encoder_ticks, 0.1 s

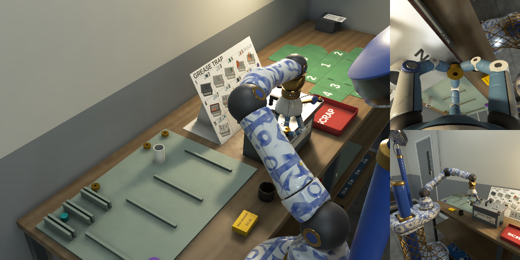R joints 8 54 -76 90 53 79 157, 360 -395 177, 0 0 -100, -39 92 0, 22, tips 0 -20 131, 18 9 131, -16 9 130. Torso joints 578. Base. Camera -134 732 1057, 50 -64 -59, -79 -61 -1
2139,2659,1184,3073,2649,2942,3838,22,0,-20,131,18,9,131,-16,9,130,578,0,0,2048

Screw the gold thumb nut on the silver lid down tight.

2142,2656,1187,3071,2645,2941,3822,9,0,-21,131,18,9,132,-16,9,131,578,0,0,2048
